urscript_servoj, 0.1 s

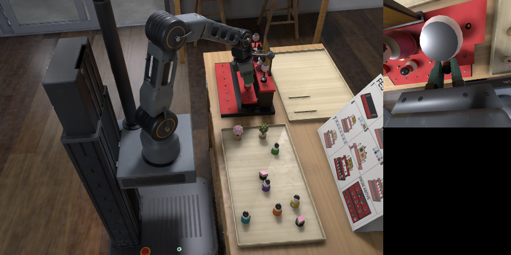R joints -35 9 113 -12 47 45, 421 223 133, 24 -1 -97, -4 -100 0, 18. Torso joints 349. Base. Camera 175 -831 962, 0 70 -72, 100 -6 -6
servoj([-0.6190, 0.1590, 1.9795, -0.2016, 0.8248, 0.7824])
rq_move(205)
set_torso([0.349])
set_base([0.000, 0.000, 0.0000])

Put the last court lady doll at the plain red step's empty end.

servoj([-0.6148, 0.1601, 1.9853, -0.1965, 0.8099, 0.7777])
rq_move(222)
set_base([0.000, 0.000, -0.0001])
